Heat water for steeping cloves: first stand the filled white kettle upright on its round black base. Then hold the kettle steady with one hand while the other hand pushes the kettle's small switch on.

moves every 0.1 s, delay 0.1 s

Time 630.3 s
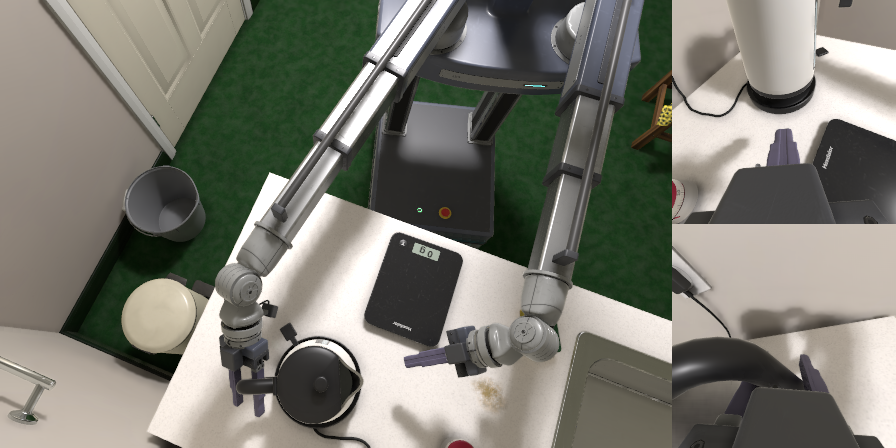C572 R459723233501558419415544530041e472686305 L533729253428568486481500598000e587686286

R502514503e501518501 L501515501e500518500
R501516502e499520501 L501517501e501520500
R501511502e499515501 L501512501e501515500
Re500507499 Le501507500
hold
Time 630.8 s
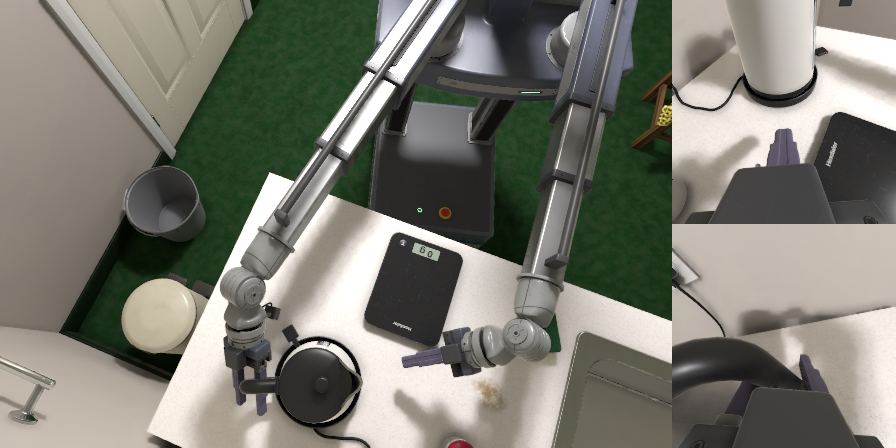C572 R459730232500558419416544531041e472693305 L533736253428568486481500598000e587693286

hold
hold
hold
R502500501501500500511 L495498505500497501500
L487498508499495501500
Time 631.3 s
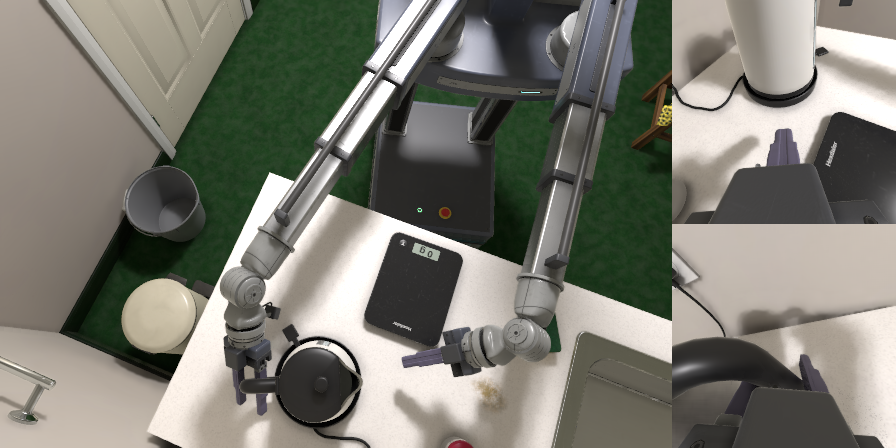C572 R459730233500558419416544531041e472693305 L533736253428568486481500598000e587693286

L476497513499492501500
L468497515499489501500
L459496519499486501500
L453496520498485502500
L450495520498485502500
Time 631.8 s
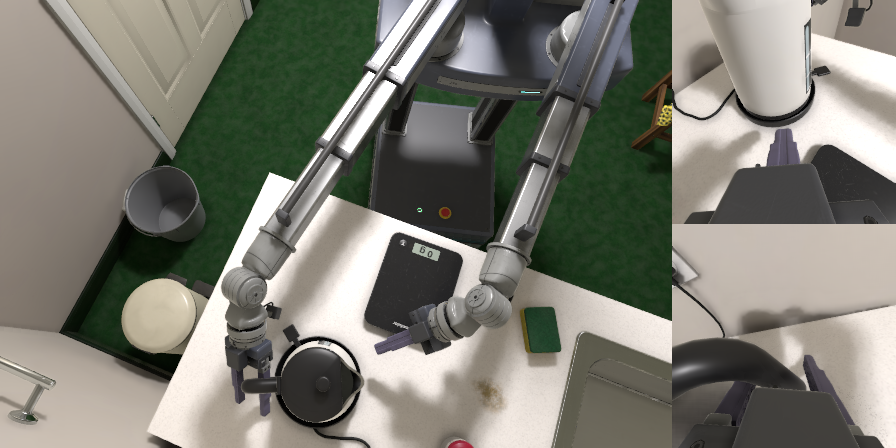C572 R459730233500559419416543531052e473693305 L520735260431567474466501594000e574693298

R501499501 L450495519499485503500
L449495518499485502500
L449497515500486502500
L450499510501487501500
R501498501500499500487 L454503505502489499500
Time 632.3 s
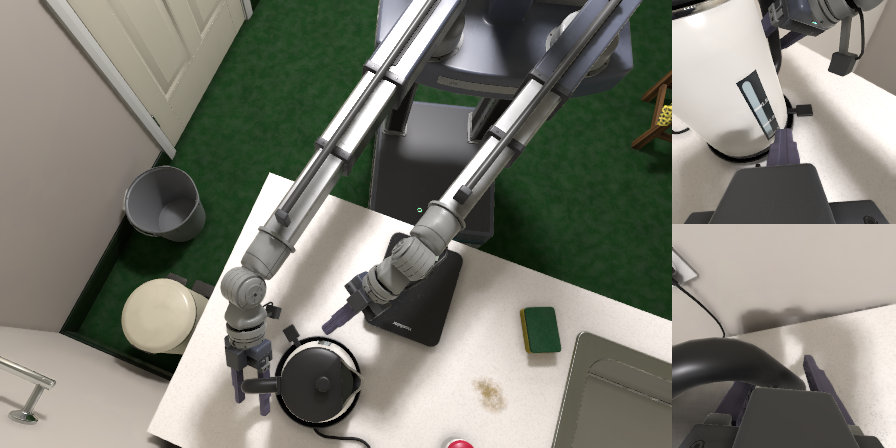C572 R459730233501559419416544531052e472693305 L491734269439565455441501581000e548693316

L462506500503492497500
L471508496504495496500
L482508494504497496500
L490506494503499497500
R501498500500501500494 L496503496
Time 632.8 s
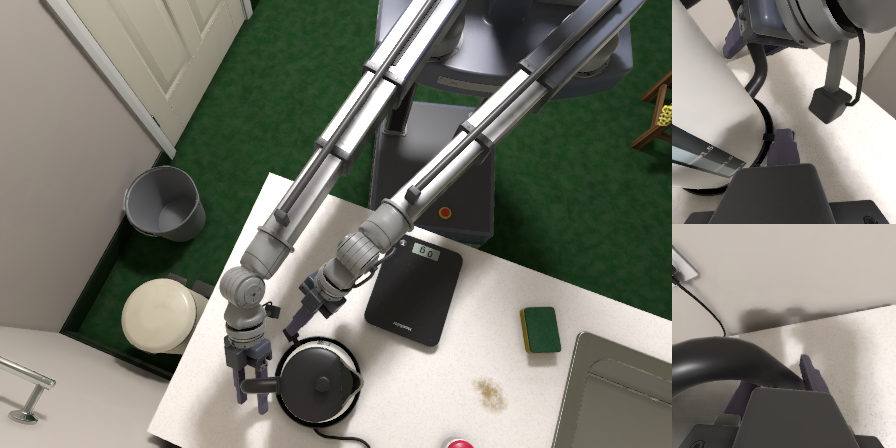C572 R459730233501559419415544530042e472693305 L475738268448571452432500574000e526693316

L499500499501500500500
hold
R501498500500499499500 L501499501
hold
R501498500500500499506
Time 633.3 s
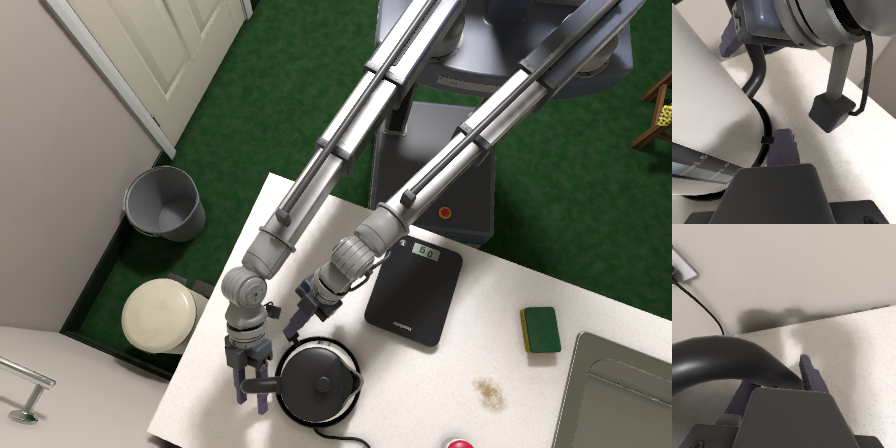C572 R459730233500559419415543531042e473693305 L474738268449572453432500574000e524693314

hold
hold
L501500500501500499500
L501502500502500498500
L501505500503500497500
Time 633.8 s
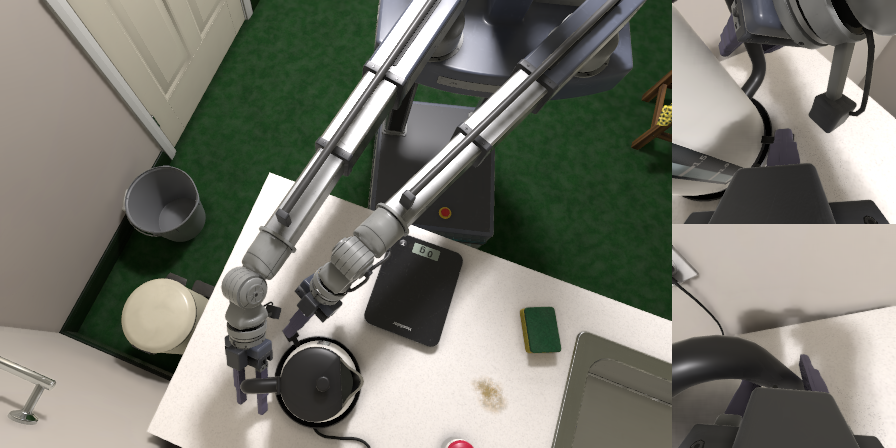C572 R459730233500559419415543531041e473693305 L474739268449572453432500574000e524693314

L501506500503500496500
L501507500504500496500
L500507501504500496500
L501506501504500496500
hold
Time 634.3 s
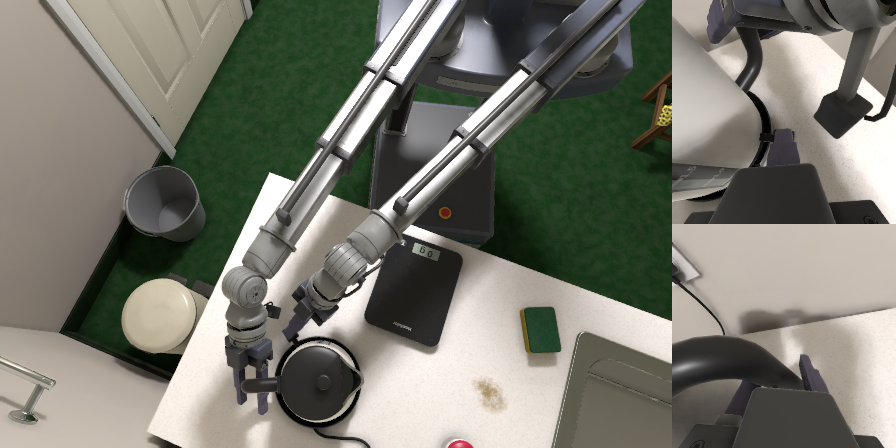C572 R459730233500558419415542530041e473693305 L474742267454578458432500574000e521693311

L502493501498500502500
L503485502493500507500
L506480505491500510500
L508479507491500509500
L506486506494500506500
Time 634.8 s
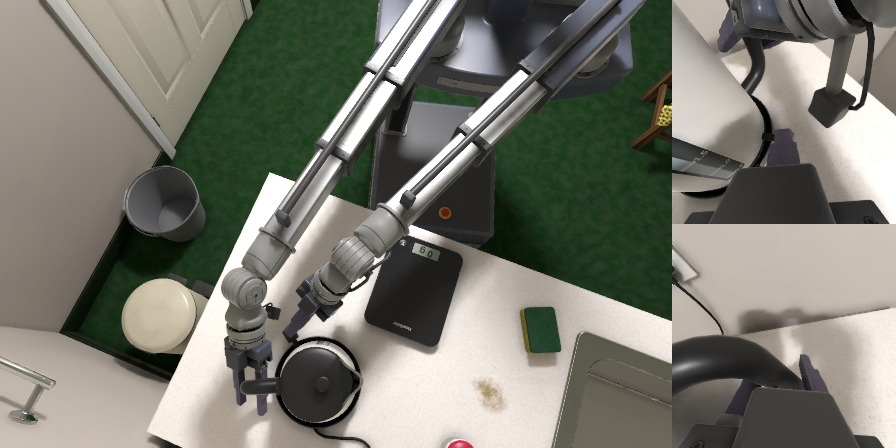C572 R459730232500558419415542531041e473693305 L475738268449572453432500574000e524693315

L503493503
R502499502
hold
R502499502500500498521
L501497504499500501500
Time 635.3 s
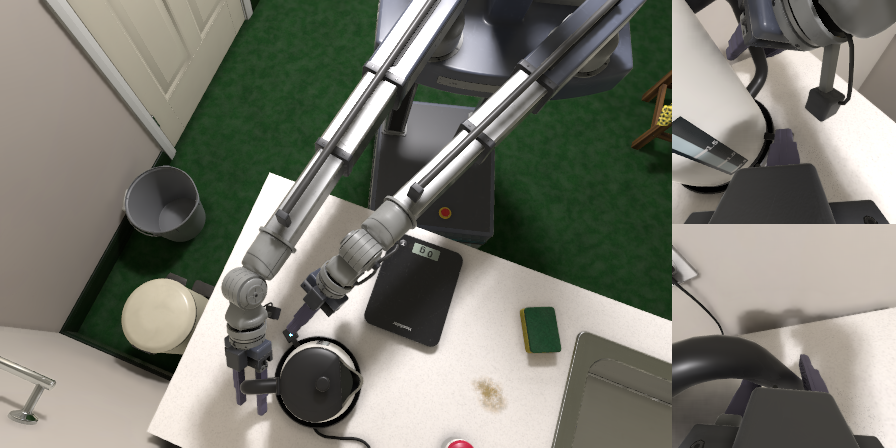C572 R459730233500558419415542531041e473693305 L476736269446568451432500574000e528693318

L502496507
L502494511499500502500
L503493515498500503500
L503492520497500503500
R501498502 L504490523497500503500
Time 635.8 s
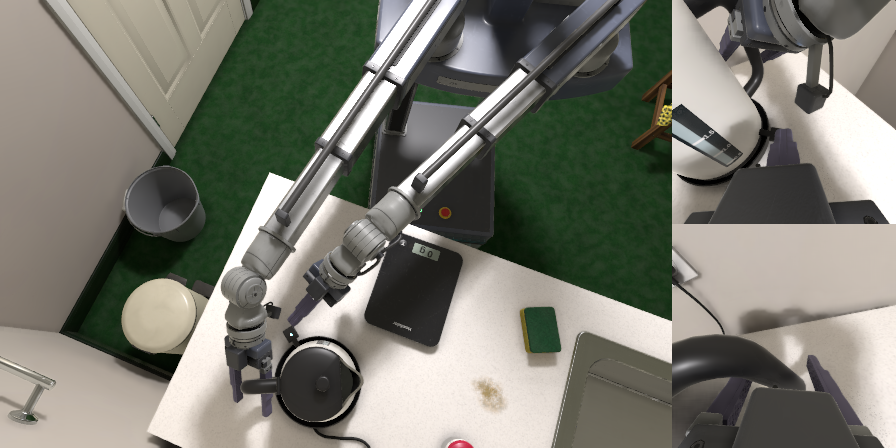C572 R459730233500558419415544531062e473693305 L476735273444566449432500574000e530693322

R501498507 L504489525496500504500
R501498513 L504489525496500504500
R500499524 L504491522497500504500
R498499533 L504493517498500503500
R495499543 L503494512498500502500
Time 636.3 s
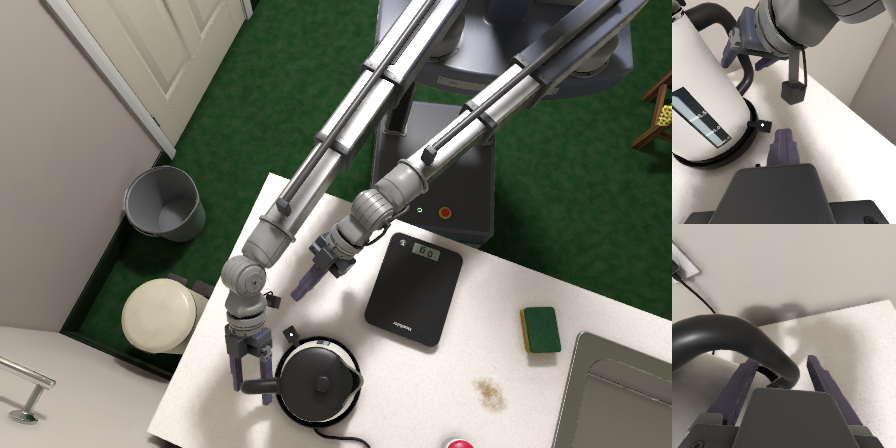C572 R459730240501559419416544531062e473693310 L478730286440559445432500574000e534693335

R493499548 L501495508
R491499545 L501497505499500501500
R491499538
R492499526
R494499517
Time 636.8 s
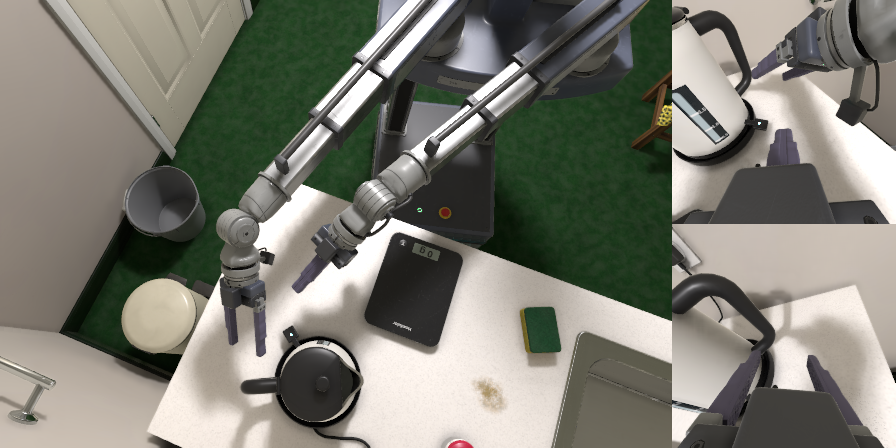C572 R455730261501559419416544531062e471693330 L479729289440557444432500574000e536693339

R497499508
hold
hold
hold
L501499500
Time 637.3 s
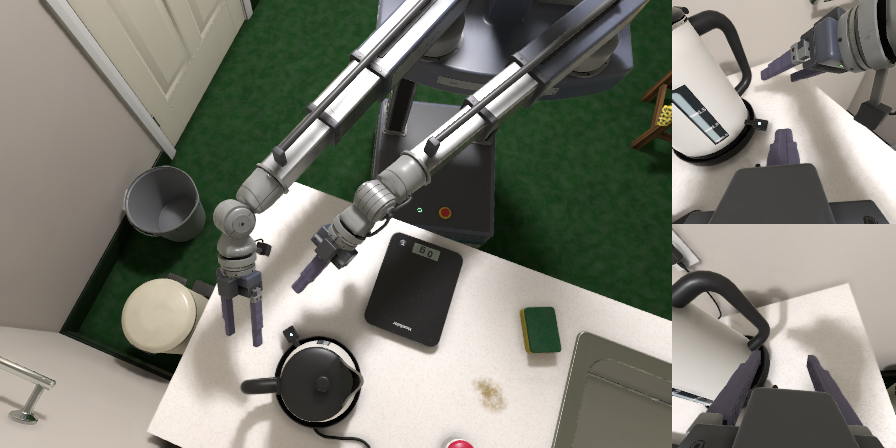C572 R453730264501559419415544531062e469693334 L478729289440557444432500574000e536693339

hold
hold
hold
R501499501
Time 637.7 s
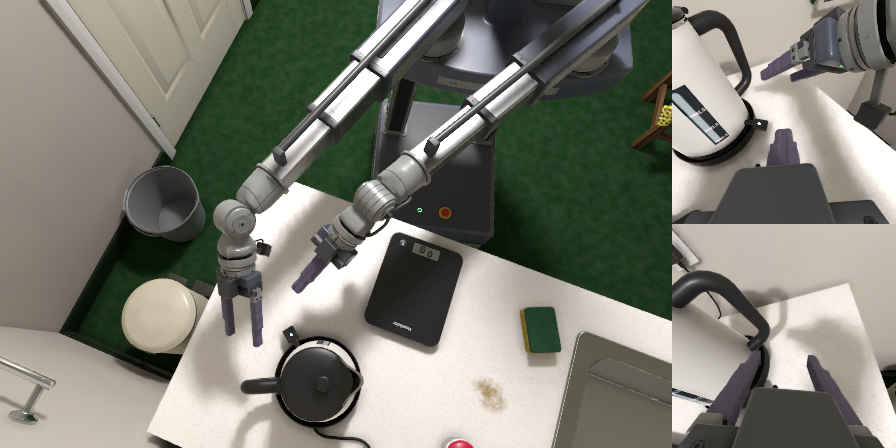C572 R454730264501559419416544531062e469693334 L478729289440557444432500574000e536693339

done
